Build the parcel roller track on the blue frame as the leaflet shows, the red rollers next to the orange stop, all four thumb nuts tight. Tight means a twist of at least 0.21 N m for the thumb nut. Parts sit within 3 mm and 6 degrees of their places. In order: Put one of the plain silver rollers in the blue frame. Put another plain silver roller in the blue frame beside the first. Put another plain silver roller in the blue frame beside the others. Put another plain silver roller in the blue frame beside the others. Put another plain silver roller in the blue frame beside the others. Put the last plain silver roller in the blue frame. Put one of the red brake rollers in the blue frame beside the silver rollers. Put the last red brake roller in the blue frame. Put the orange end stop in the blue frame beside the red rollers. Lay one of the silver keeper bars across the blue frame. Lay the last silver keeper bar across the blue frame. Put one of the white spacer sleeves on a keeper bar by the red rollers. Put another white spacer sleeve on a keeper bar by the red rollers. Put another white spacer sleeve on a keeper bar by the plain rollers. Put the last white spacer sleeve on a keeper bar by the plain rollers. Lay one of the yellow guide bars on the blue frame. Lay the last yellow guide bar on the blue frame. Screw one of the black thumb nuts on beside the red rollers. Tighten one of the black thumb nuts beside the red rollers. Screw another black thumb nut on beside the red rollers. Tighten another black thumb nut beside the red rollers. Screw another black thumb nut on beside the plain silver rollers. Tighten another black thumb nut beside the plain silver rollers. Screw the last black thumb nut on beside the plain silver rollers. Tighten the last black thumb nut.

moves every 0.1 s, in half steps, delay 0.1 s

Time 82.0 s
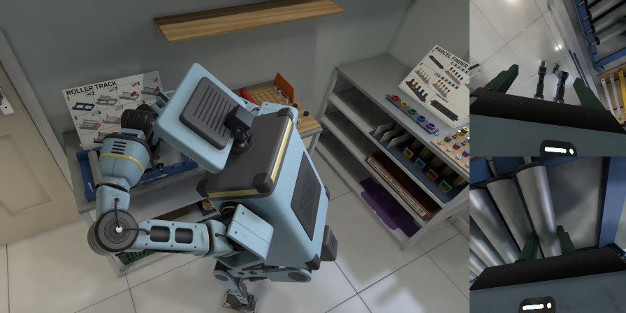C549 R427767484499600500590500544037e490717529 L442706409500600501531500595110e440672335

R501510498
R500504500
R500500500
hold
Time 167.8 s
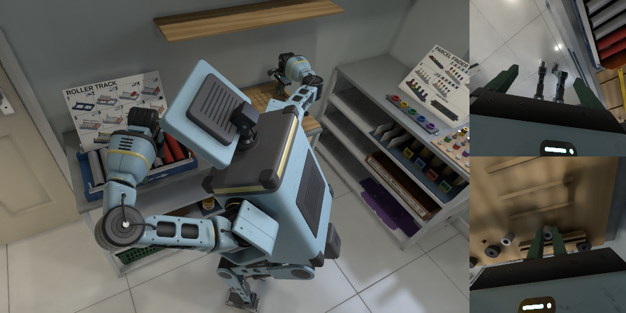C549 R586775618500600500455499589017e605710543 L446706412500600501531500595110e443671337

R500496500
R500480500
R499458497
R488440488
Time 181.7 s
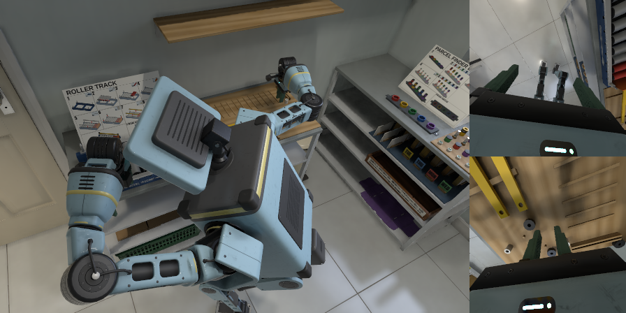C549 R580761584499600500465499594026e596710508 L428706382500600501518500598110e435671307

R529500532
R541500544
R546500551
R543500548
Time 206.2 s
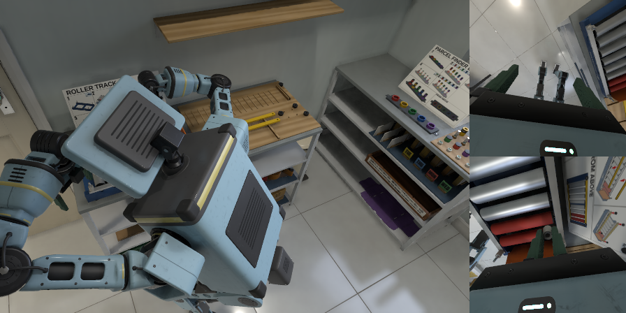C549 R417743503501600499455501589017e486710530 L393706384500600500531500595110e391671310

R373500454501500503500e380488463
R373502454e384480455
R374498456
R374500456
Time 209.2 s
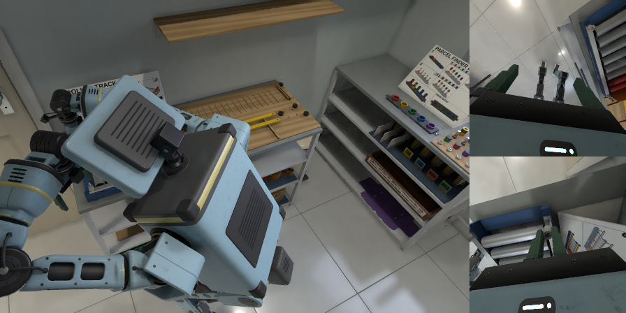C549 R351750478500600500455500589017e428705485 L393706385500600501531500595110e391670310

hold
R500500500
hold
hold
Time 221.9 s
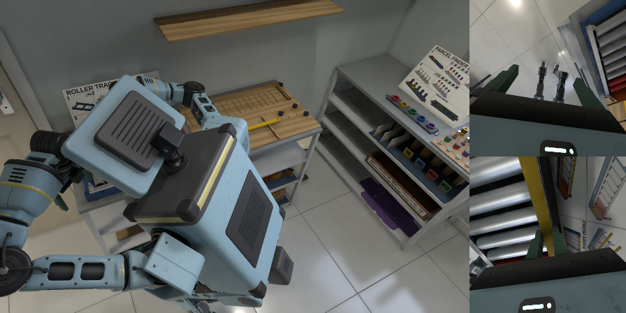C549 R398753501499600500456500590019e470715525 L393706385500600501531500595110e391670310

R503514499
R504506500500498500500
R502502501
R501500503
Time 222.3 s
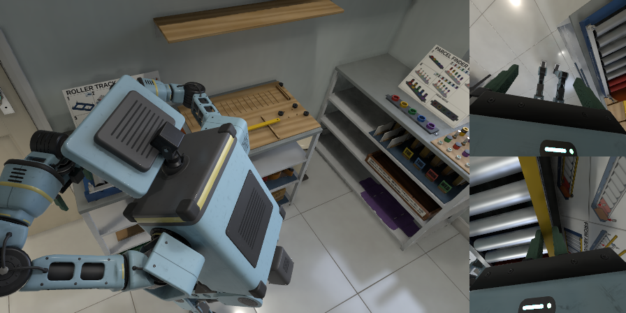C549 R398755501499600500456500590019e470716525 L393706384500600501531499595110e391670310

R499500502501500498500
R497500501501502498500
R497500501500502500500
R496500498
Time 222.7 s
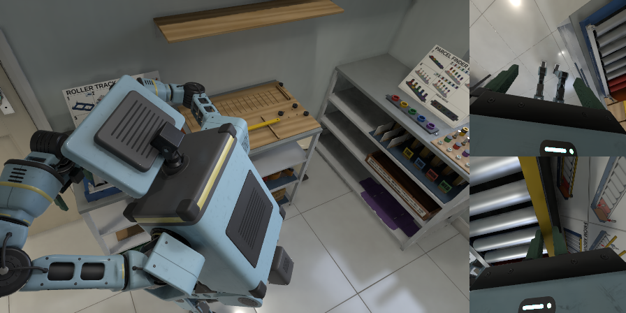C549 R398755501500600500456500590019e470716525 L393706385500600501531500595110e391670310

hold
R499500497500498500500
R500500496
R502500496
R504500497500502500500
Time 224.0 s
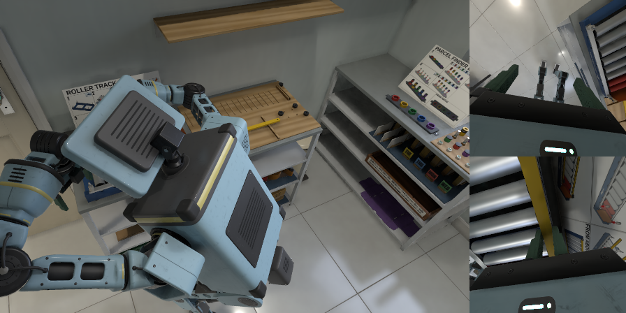C549 R398757501500600500456500590019e470717525 L393706385500600501531500595110e391670310

hold
hold
R500500500500500500510
R500500500500500500509
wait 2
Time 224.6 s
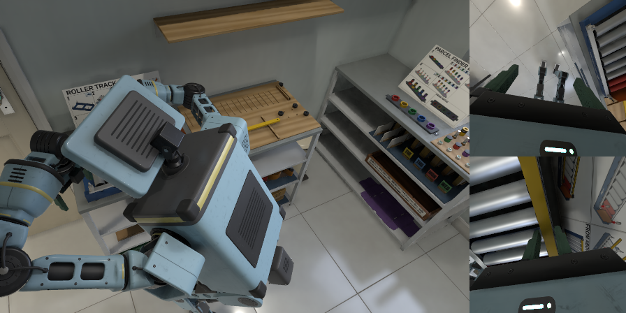C549 R398757501500600500456500590028e470717525 L393706385500600501531500595110e391670310

R500496500
R500480500
R504462502
R523452507
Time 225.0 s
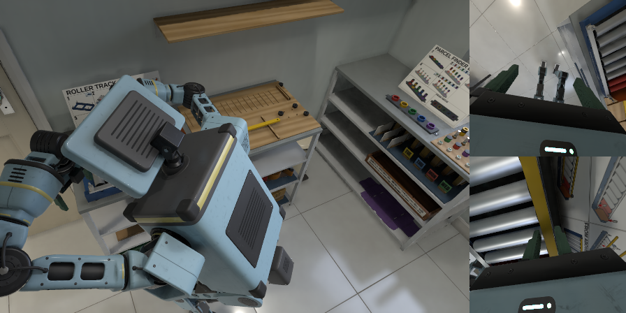C549 R399752501500600500456500590028e470715525 L393706384500600501531500595110e391670310

R545454513e540476518
R554470517
R552488517
R540500513
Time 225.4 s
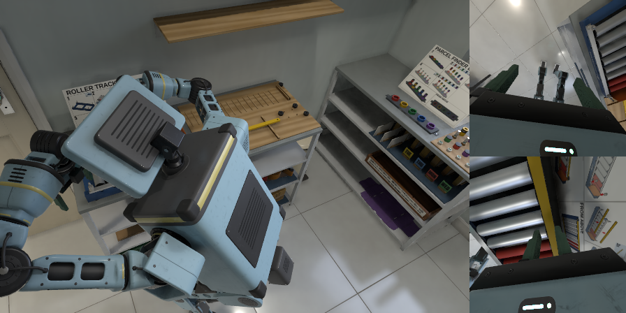C549 R409747504499600500456500590028e479712528 L393706385500600501531499595110e391670310

R526500511
R513500504
R508500502
hold
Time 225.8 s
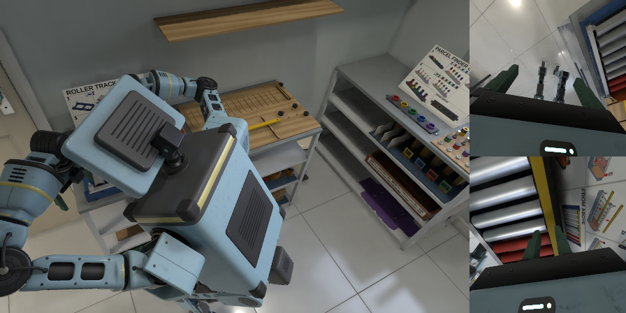C549 R412747505500600500456500590028e483712530 L393706384500600501531499595110e391670310

hold
hold
R500502500500498500500 B497499500
B488495500
R502500501500500500500 B475491500
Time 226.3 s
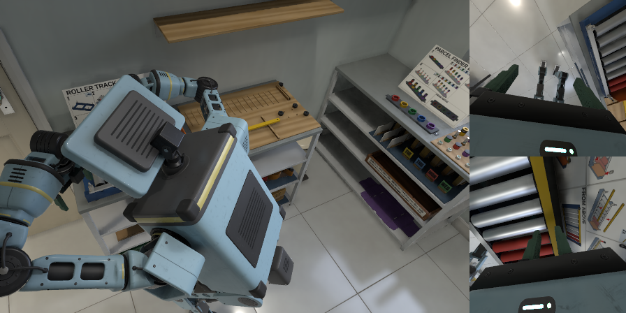C549 R413747505500600500456500590028e485712530 L394706385500600501531499595110e393670310

B462487500
B451483500
B444480501
B442479501
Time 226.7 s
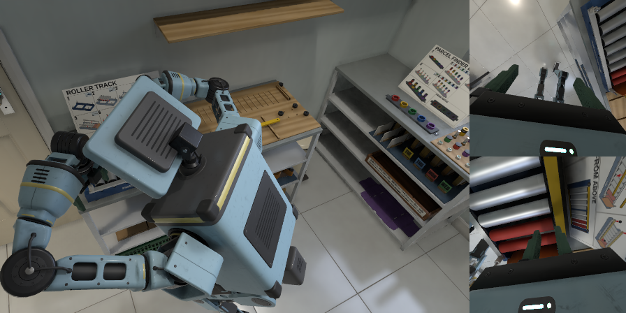C549 R431747506500600500456500590028e506712530 L412706385500600501531499595110e413670310

B442480500
B445481500
B451483500
B461486501
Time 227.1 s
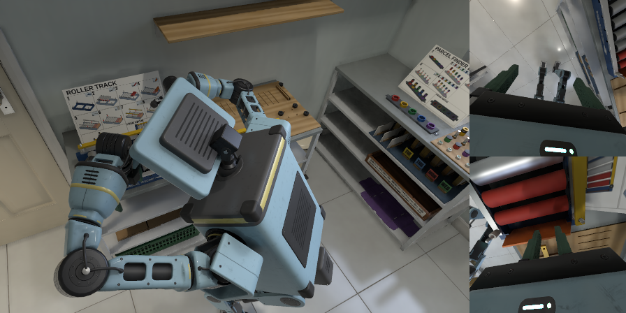C549 R458747506500600500456500590028e531712530 L439706385500600501531500595110e439670310

B472490500
R494502499 B485495500
hold
hold
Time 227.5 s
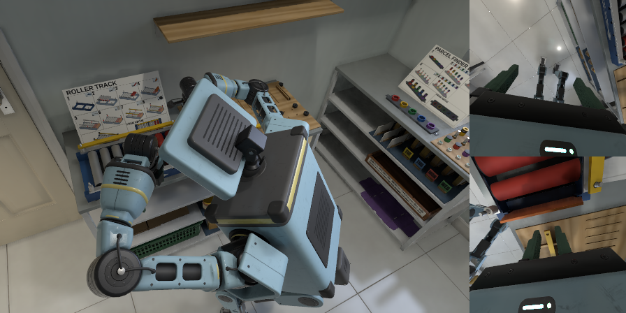C549 R469747506499600500456500590028e539712531 L450705385500600501531500595110e447670311

hold
hold
hold
hold
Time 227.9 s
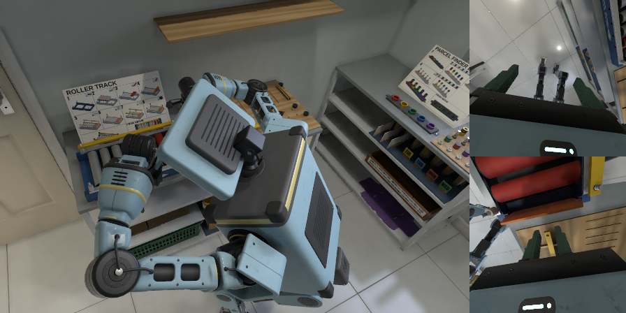C549 R468747506500600500456500590028e538712531 L449706385500600501531500595110e447670311

hold
R523500507500500500508
R550500516
R577506524
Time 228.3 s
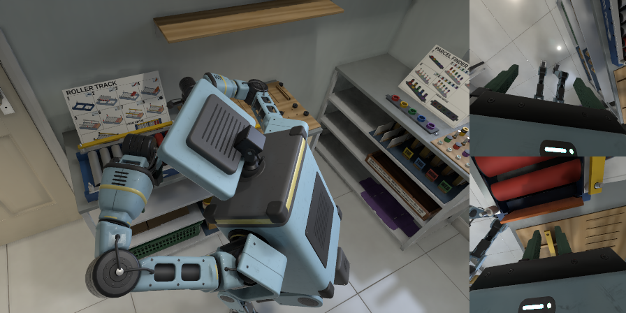C549 R473747508500600500456500590036e544712532 L449706385500600501531499595110e447670311

R588514525
R574528521
R548540515
R527540509498500499500
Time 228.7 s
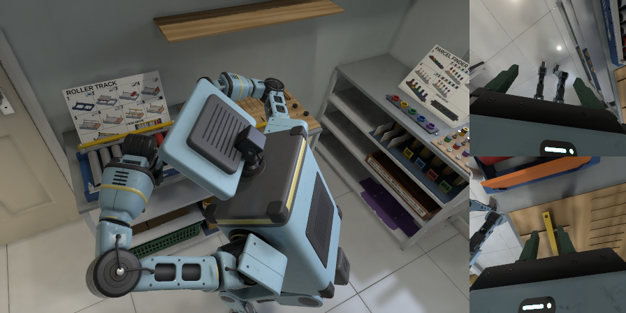C549 R488752512499600500456499590036e561711533 L449706385500600501531499595110e447670310

R512530503
R504518500
R502508501
hold
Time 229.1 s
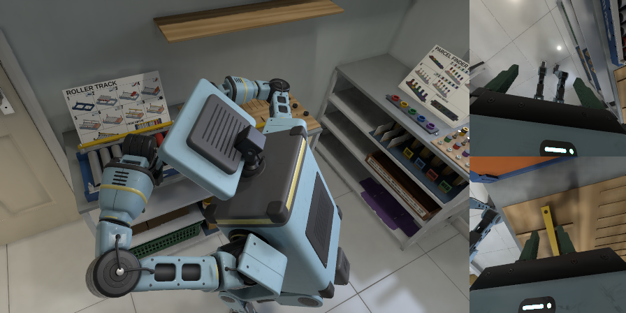C549 R490757513500600500456500590036e564711533 L449706385500600501531499595110e447670311

hold
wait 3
R500502500
R504502502
R522502511
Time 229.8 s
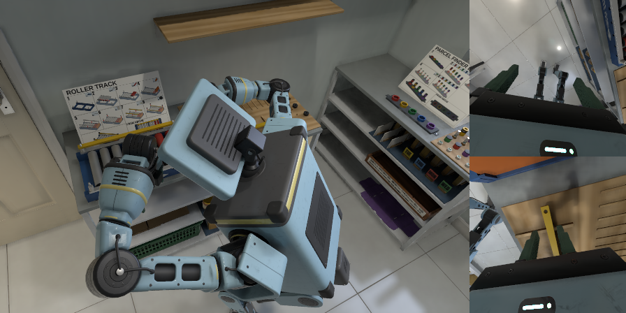C549 R490757513500600500456500590036e564711533 L449706385500600501531500595110e447670311

R543500521
R566502533
R583504540
R588504543
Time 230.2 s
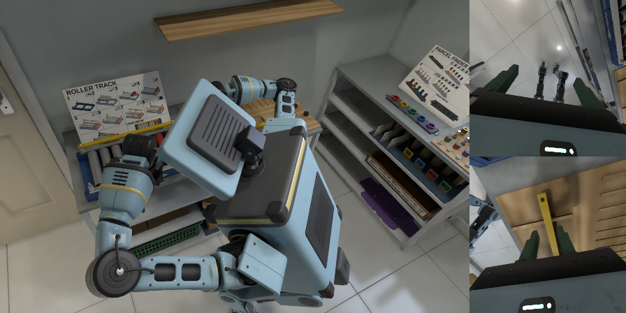C549 R503758519500600500456500590036e579706530 L449706385500600501531499595110e447670311

R590504544
R588504543e588472461
R586510542e578476458
R575530537e568482462
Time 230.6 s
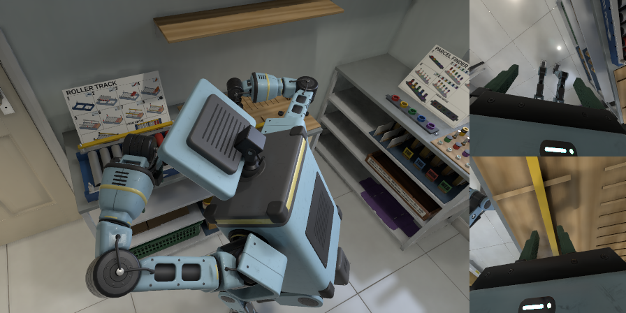C549 R519759528499600500456500590036e599700522 L449706385500600501531499595110e447671311

R563552531
R537566520
R515566510
R504546502
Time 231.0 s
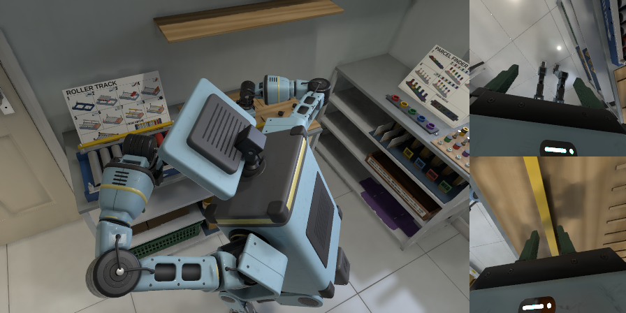C549 R530772533500600499456500590036e604698519 L449706385500600501531499595110e447670310

R500522500
hold
R500502500
hold
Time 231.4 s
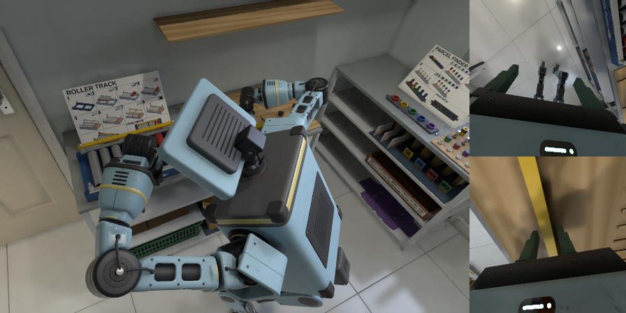C549 R531775533500600500456500590036e603698519 L449706385500600501531500595110e447670310

hold
hold
hold
R498498499
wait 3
R500500500500500500473
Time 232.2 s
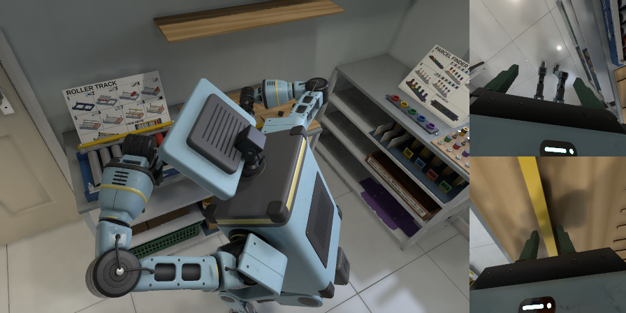C549 R530775533500600500456500590036e603698519 L449706385500600501531500595110e447670310

hold
hold
hold
R500490500
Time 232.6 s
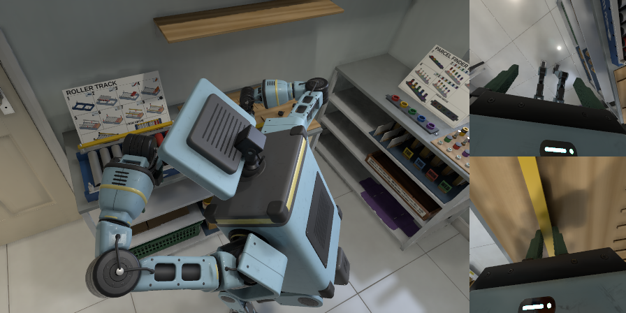C549 R530775533500600500456500590019e603698519 L449706385500600501531500595110e447670310

R500468500
R495444496
R484422488e503504499
R469416476e487508509
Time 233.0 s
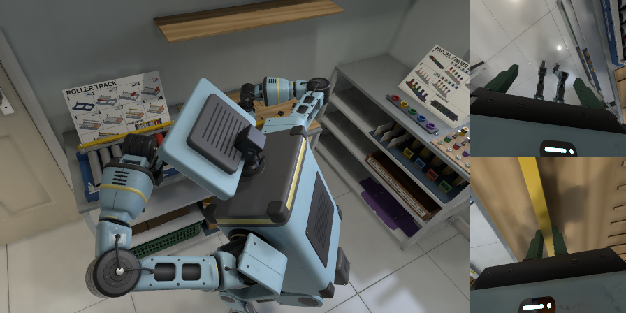C549 R529764532499600500456500590019e605697519 L449706385500600501531500595110e447670310

R453420464e467514522
R436436453
R423456443
R417478437
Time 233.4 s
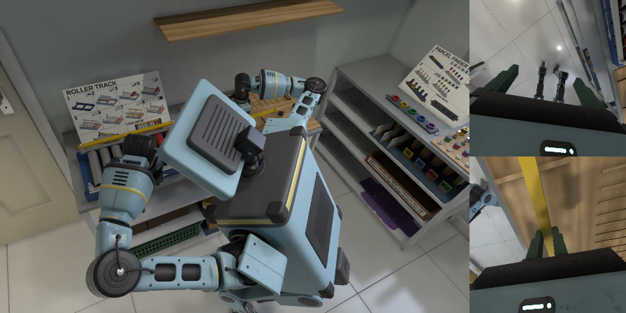C549 R519750524500600500456500590019e594701525 L449706385500600500531500595110e447670311

R415492436
R414500435
R413502433
R414500434e383528516
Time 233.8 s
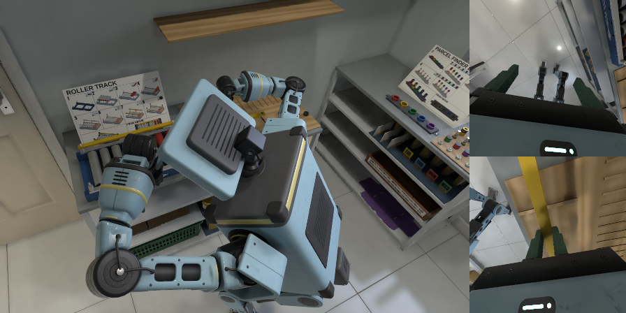C549 R500749510500600500456500590019e570709532 L449706385500600500531500595110e447670311

R416498435
R414498435
R414500435
R414500435
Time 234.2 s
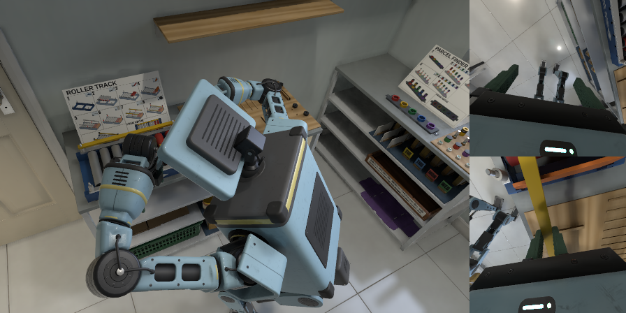C549 R480748494500600500456500590019e544714532 L449706385500600500531500595110e447671311

R414500434e393502472
R414500434e399488466
R414500434e405478462
R416500435e411476459
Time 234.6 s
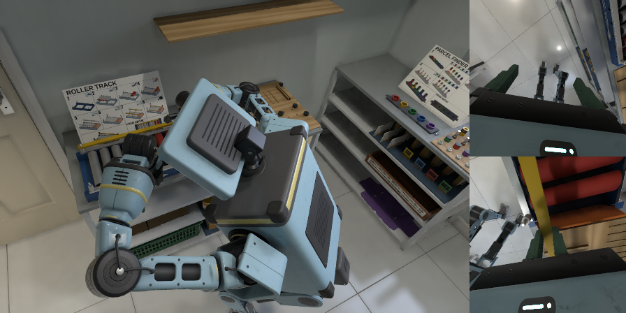C549 R461749480500600500456500590019e522712524 L449706385500600500531500595110e447670311

R415498436e413484451
R414498435e415492443
R414500434
R414500434
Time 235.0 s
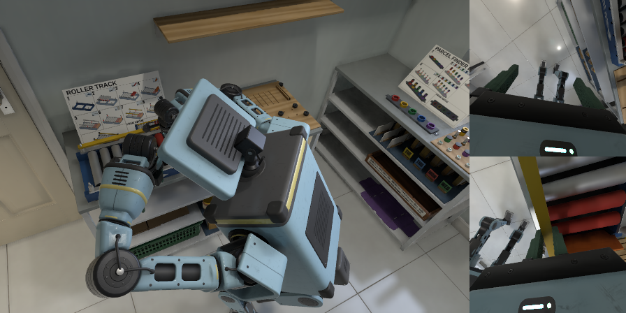C549 R446748467500600500456501590019e503710512 L449706385500600500531500595110e447670311

R417500437
R425500443
R438500454
R456500467
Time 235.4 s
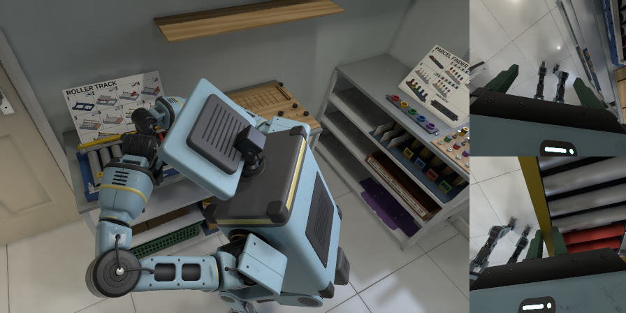C549 R429748454501600500456501590019e490708497 L449706385500600500531500595110e447670311

R470500479
R482500487499502502500
R490500493
hold
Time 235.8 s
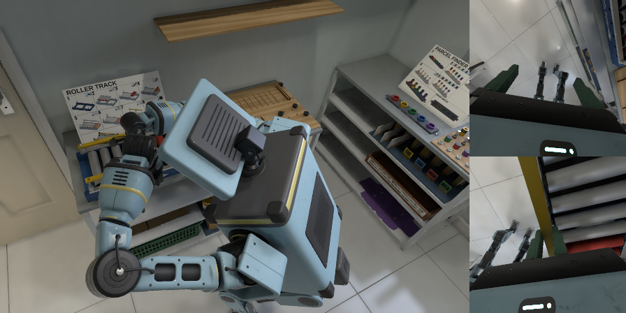C549 R423748450500600499456500590019e487708492 L449706385500600500531500595110e447670311

hold
hold
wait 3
R497508501
R497516501
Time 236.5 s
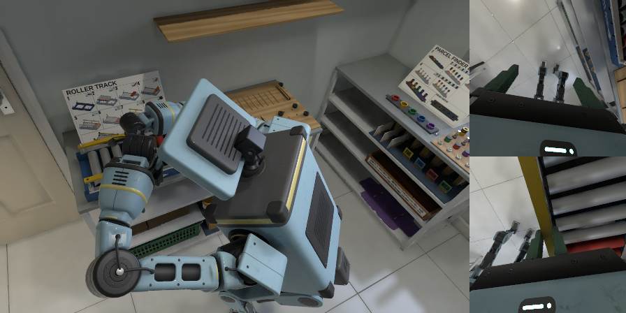C549 R423750450500600499456500590019e487708492 L449706385500600501531500595110e447670311

R497520501
R498518499
R500512500
hold
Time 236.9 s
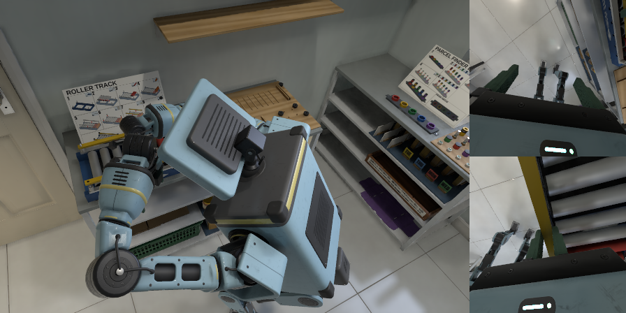C549 R422753450500600499456500590019e487710492 L449706385500600501531500595110e447670311

hold
hold
R500506500
R500514500
R502514501500498500500
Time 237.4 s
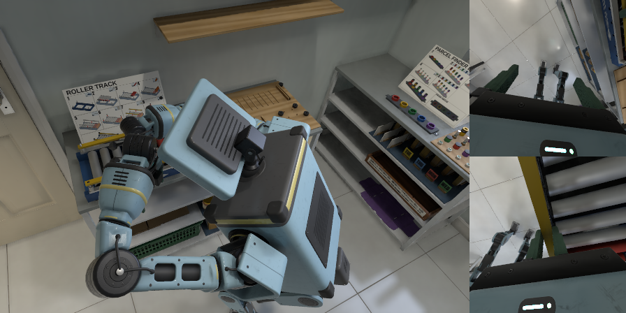C549 R422754450500600499456500590019e487711492 L449706385500600501531500595110e447670310

R503506499
R502502501
R501502503500498500500
R498500504500500500500
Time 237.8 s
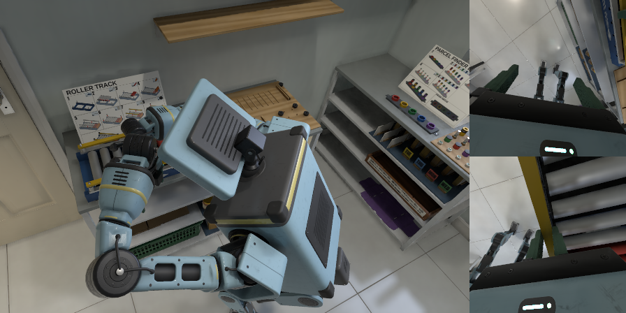C549 R423755450500600499456501590019e487711492 L449706385500600501531499595110e447670310

R496500503
R496500500
R496502500502500501500
R496502498502498501500
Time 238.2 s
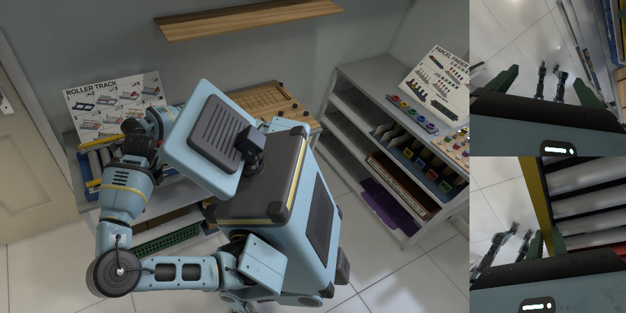C549 R422755450500600500456500590019e487711492 L449706385500600501531500595110e447670311

hold
R499500497500496500500
R502500496
R502500496500498500500
R503500499500502500500
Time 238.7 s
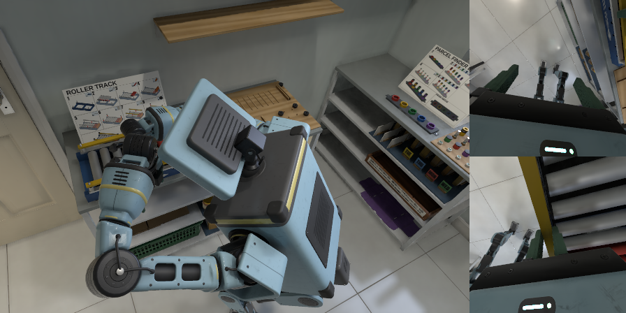C549 R422756450500600500456500590019e487711492 L449706385500600501531500595110e447670311

R504500502
R503502504
R499506502
R497510501500498500500
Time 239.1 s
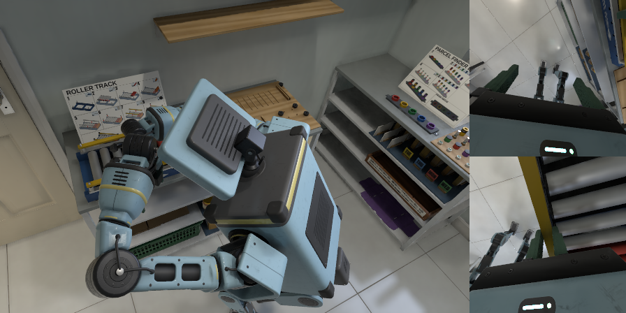C549 R423756450500600500457500590019e487712492 L449706385500600501531500595110e447670310

R498508499
hold
hold
R500500500500500500510
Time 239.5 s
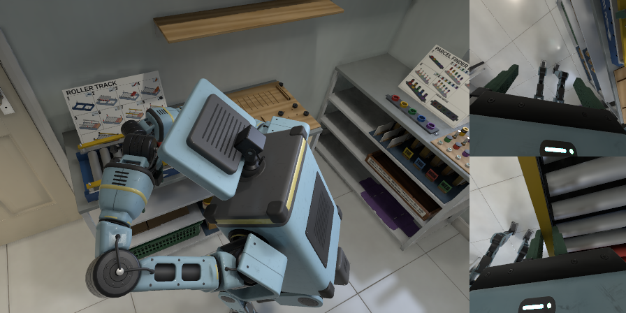C549 R422757450500600500456500590019e487712492 L449706385500600501531500595110e447670311

R500500500500500500509
hold
hold
R502498501
R511484510
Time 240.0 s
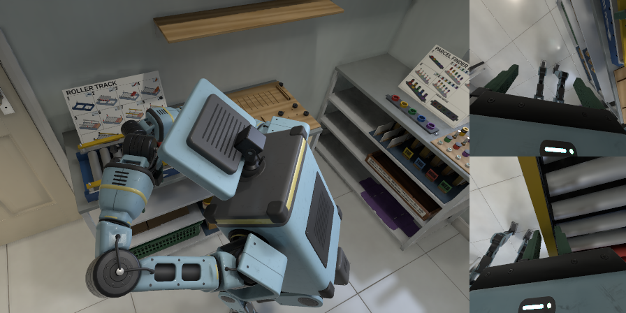C549 R423757450500600500456500590028e487712492 L449706385500600501531500595110e447670311

R527468522500500500516
R553464542
R577470557
R589476568
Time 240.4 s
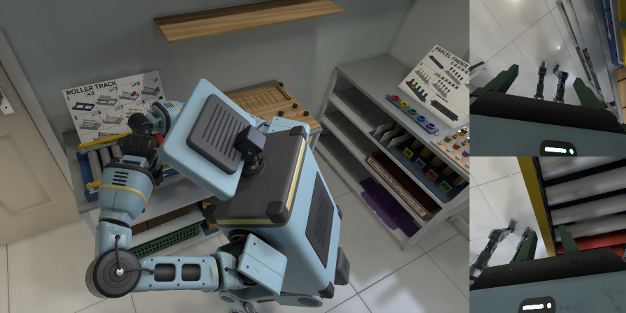C549 R435750460499600500456500590044e494710503 L449706385500600501531499595110e447670310

R596484572
R597492574
R599498575
R597500574e604496564
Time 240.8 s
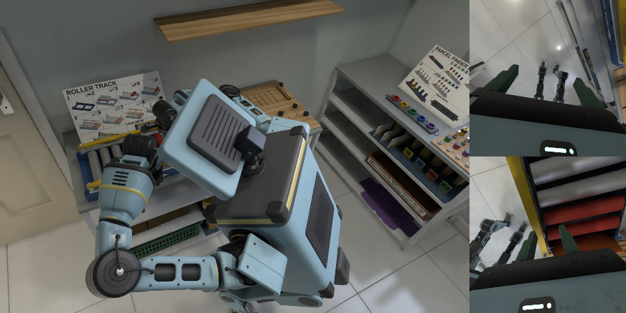C549 R456748476499600500456500590044e513711520 L449706385500600501531499595110e447670310

R597500574
R600500573
R598502572
R597502574
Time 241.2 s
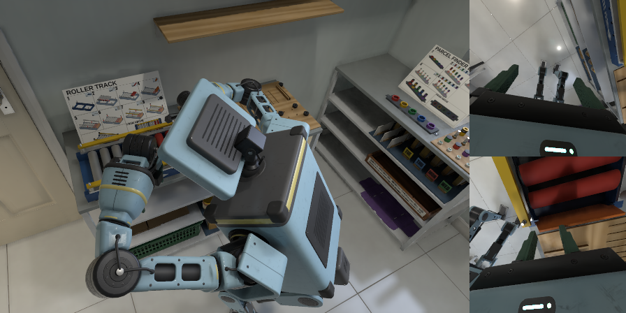C549 R476749491499600500456500590044e538710530 L449706385500600501531499595110e447670310

R599500575
R598500572
R598500572
R598500572
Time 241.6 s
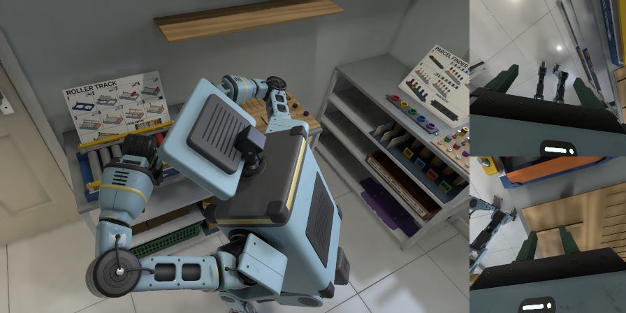C549 R498749507499600500456500590044e566708533 L449706385500600501531499595110e447670310

R596500572
R597500574
R597500574e611488459
R595500573
